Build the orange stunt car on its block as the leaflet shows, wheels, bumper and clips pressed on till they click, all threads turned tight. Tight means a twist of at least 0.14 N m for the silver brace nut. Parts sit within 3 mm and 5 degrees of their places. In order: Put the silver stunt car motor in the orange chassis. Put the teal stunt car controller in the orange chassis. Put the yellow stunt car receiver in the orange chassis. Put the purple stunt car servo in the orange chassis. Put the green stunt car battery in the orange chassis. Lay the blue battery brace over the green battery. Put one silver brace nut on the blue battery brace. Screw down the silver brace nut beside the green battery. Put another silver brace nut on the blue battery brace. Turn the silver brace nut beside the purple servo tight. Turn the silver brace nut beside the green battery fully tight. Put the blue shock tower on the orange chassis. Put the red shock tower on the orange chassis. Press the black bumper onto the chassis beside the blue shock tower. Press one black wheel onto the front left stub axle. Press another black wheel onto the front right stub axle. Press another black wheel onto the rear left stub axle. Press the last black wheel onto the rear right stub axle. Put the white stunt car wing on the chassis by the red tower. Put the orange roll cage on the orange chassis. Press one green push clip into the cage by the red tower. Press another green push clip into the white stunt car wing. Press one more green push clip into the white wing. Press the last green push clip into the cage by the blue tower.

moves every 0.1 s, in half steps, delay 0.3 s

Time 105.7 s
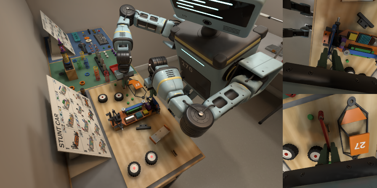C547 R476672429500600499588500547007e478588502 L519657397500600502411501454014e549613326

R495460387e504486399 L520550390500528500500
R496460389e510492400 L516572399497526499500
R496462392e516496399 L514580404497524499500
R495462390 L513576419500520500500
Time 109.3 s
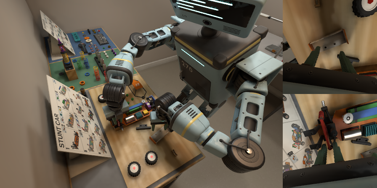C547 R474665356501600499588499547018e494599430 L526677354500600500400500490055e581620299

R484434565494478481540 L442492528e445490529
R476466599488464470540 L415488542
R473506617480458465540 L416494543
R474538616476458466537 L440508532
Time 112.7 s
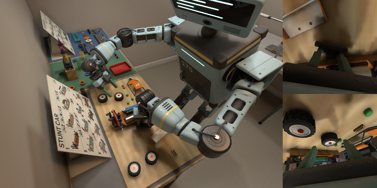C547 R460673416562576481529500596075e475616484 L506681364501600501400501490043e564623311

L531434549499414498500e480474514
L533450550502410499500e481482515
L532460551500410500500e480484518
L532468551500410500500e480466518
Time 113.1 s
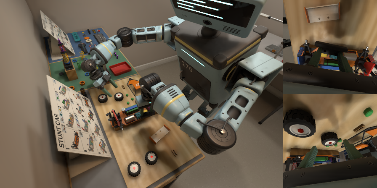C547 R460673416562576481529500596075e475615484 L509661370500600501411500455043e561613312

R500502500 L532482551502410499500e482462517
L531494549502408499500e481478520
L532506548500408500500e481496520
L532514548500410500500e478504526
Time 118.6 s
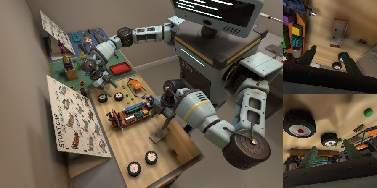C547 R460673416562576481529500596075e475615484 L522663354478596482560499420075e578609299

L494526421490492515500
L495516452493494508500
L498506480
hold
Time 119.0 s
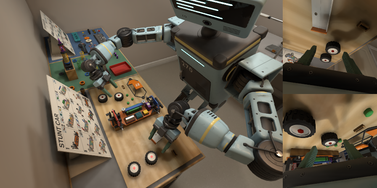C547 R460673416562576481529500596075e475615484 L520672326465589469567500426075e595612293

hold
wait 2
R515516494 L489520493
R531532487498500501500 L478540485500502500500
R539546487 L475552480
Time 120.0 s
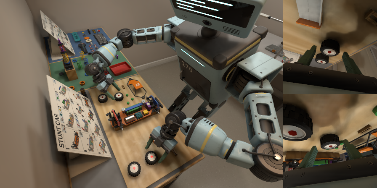C547 R465680414562576481529501596075e475618486 L516681320464587467568500427075e597616292

R502502499500500500460 L498500501500500500460
R500502500500500500460 L501500502502500499460
R500498500500500500490 L500498500500500500490
R500484500500500500490 L500484500500500500490
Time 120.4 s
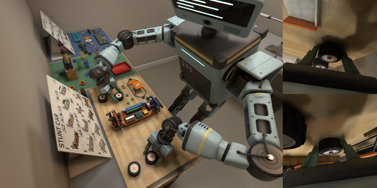C547 R469684413562576481529501596059e476620486 L513686317463587466568500426059e596618293

R503468501496496500490 L501468506505498501490
R519464501473478509500 L511466531529484506500
R536470502449458520500 L519474558554470513500
R545474502437448527500 L522474575567464517500e548502491
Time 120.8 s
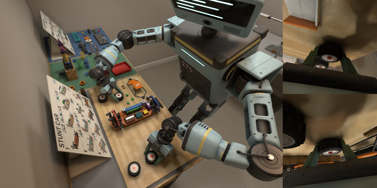C547 R469684413562576481529501596058e475620486 L514686317464587466568500426058e596618293

R547474501434444529500 L522472579572462517500e552500491
R549474502434442533500 L522476579575462510500
R549476502435444535500 L522484579575464506500
R547476501437444539500 L524492578575466494500
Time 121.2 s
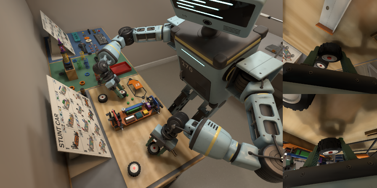C547 R476676413558577472501534594058e476619497 L517678328460591490579529446058e603617291

R547478501438444540500e519504549 L527498579576468484500
R548484503440446544500 L526500577577470477500
R549492502442446547500 L526500577576474475500
R549500502444448551500 L525498576575474473500
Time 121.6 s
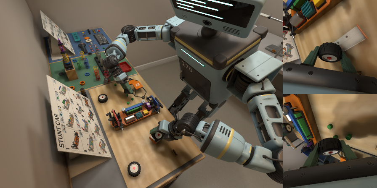C547 R485671413553575460458565563058e480621510 L521675344454586523586549487058e613619291

R547506501446448554500 L524498569571474475500
R546520504448450558500 L518510552555482480500
R546532504451454556500 L512520532535490485500
R536532502461462545500 L505514518516496491500
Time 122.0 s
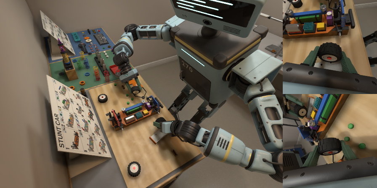C547 R497668414545570445416555500058e485623520 L528674363459566563591523535058e618625292

R526522501472474532500e511506515
R512512500487488517500e504500507
hold
R500500500500498500500 L500500500
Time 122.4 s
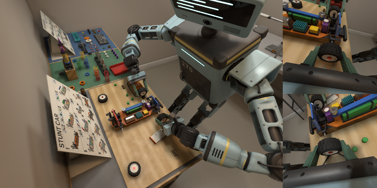C547 R507674414538565435410510458058e490628527 L531677371459550576588500548058e620631293

hold
hold
R505500488503502501500 L499500505
R509498479 L496502509
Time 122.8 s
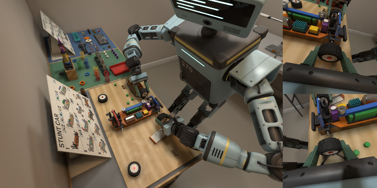C547 R508675415537564433412501452058e491628528 L531677371459550576588500547058e620631293

R507498480 L496502509e487496498
R506500487 L496500509e487496498
R506500490501500502500 L495498512
R507500489 L494500513
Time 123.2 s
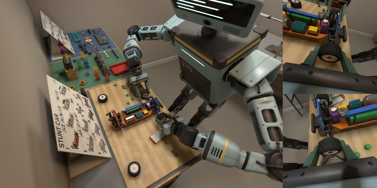C547 R509675412537565433412501453058e489629526 L530677372459551576588500547058e619631294

R509500483 L491500517
R511500480 L490500519
R510500481 L490500519
R509500483 L491500517
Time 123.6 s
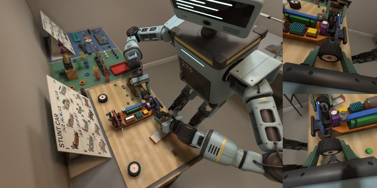C547 R511675409536565434412500452058e488630523 L529677375459551576588500547058e616631293

R513498479 L490500522
R515498473 L486500529
R515498473
hold
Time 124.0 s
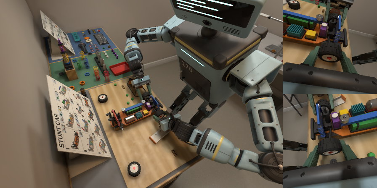C547 R512675407536566434412501453058e487631520 L528677377459551576588500548058e613631294

L488500528503502501500
hold
hold
R511500482496500498500 L493500520
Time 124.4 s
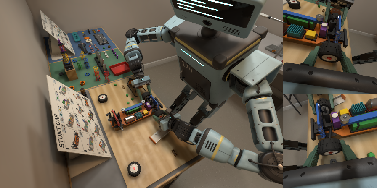C547 R512675407535567435412501453058e487631519 L527677377459552575588500548058e613631294

R507500492497500499500 L496500514
R503500498500500500500 L500500507
R499502503 L501500502500500500500
L503498501
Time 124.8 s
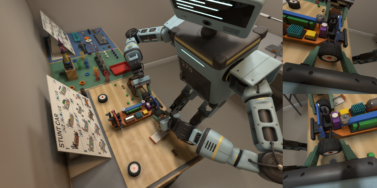C547 R512675407535567435412501453058e487631519 L527677377460552575588500547058e613631294

hold
R499502503503502501500
hold
hold
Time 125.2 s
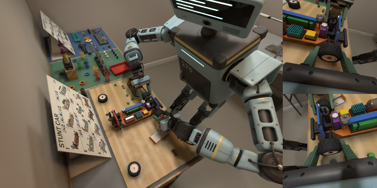C547 R512676407536567435412501453058e487631519 L528677377460552575588500547058e613631294

L501500502
R500502500500502500510 L501500502501500502510
hold
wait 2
R499496503 L502498499
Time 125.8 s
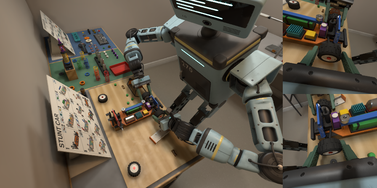C547 R512676407536566434412501453066e487631520 L528677377459551576588500547068e613632294

R495486515 L508490486
R485472527 L515480470
R481462536e509464536 L521472460
R472462536504498502507 L520472454496502498507
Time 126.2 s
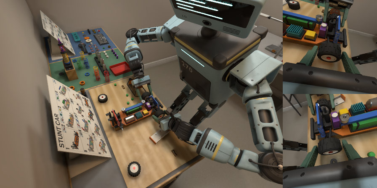C547 R512675407535567434412501453068e487631520 L528677377459551576588500547068e613632294

R450482517516492521500 L494486446479504491500
R424504495529488539500 L464504438459508484500
R403514484539486549500 L448514429446508478500e419468496
R396516483544486553500 L444514422440508476500e406464501
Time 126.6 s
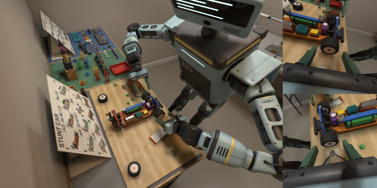C547 R506668415534569437412499452075e489624527 L532671368461554574588500547075e621627292

R396512483546484552500 L444510419439508477500e403464507
R397510485548482548500 L444508419439508477500e401466515
R395508486554480545500 L443506417439508477500e400464523
R396506488556480542500 L443504417439508477500e401464532
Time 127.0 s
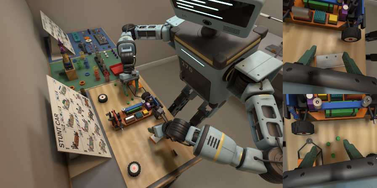C547 R486671412510593463421484440075e480620512 L521674352476584548592504540075e606620291

R398504487558480541500 L443504417439508477500e403466540
R401502488554480538500 L443500417440510479500e405468547
R420502488544484532500 L444500419440510479500e409476554
R442498492532488523500 L445498421440510479500e415482560
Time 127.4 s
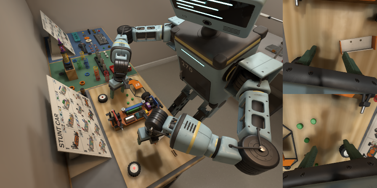C547 R463672409480598502437489423075e474613488 L508675333494600506595504532075e584612296

R470500496517494513500 L455498438452508484500e431490553
R490500499 L468496456465506488500
L484498477483504494500
L494500494495502499500
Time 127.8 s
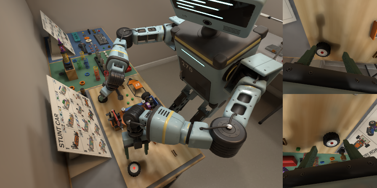C547 R447672407460588526446501416075e475609469 L496674316508592463597501524075e565607308

hold
hold
hold
hold
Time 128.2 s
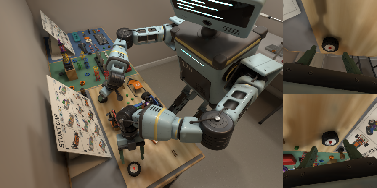C547 R447672406458587527447500415075e476609467 L493674312511587452598500522075e559606313

L501502502
hold
hold
hold
R490520506500498500500 L505520488
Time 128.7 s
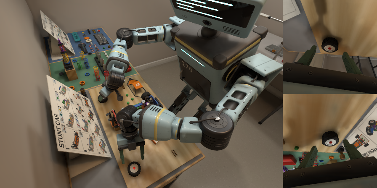C547 R447672406458587527447500415075e476609467 L493674312511587452598500522075e558606313

R479540512 L507540475499498498500
R472554516 L507554468
R472554516 L507554468
R482538513 L505540476
R492518507501498502460 L503518489498500501460
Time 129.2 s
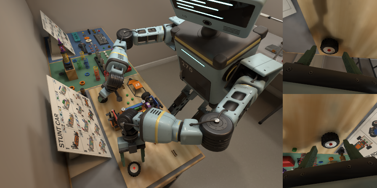C547 R445677408458587526447500415075e476611468 L494678310512587452597499522075e559609313

R497504502501498502460 L501504497499500503460
R500502500500500500460 L500502500500500500460
R500502500500500500490 L500502500500500500460
R500498500500500500490 L500498500500500500490
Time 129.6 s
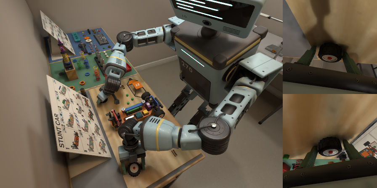C547 R441685410458587526448500415065e476615469 L495687305512587451597499523069e560613312

R500484500500500500490 L500484500502500499490e503484498
R501470497496502498500 L498470504504500502490e503476494
R511474487476506486500 L492474523521498513500
R521492476457510474500 L487492546542494522500
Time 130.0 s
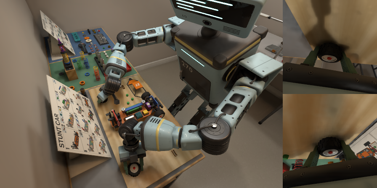C547 R440685410457587526448500415058e476615469 L495687305512587451597500523058e560613312

R523494468447514468500 L481494555554494526500
R526496465444514467500 L478496559558494529500
R527494466445514465500 L479494560558492529500e544522472
R527494466445514460500 L479492560560492528500e540524477
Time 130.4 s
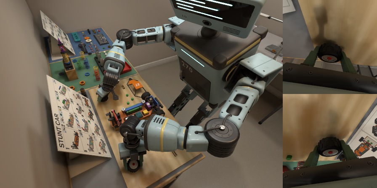C547 R443680408468594513444492418058e475614475 L494682310505594467597504525058e564611308

R527492466447514456500 L478492559561492525500
R528496468451514454500 L479494556561494523500
R527494466456512451500 L481492555561494523500
R528494468459510448500 L482492557562494520500
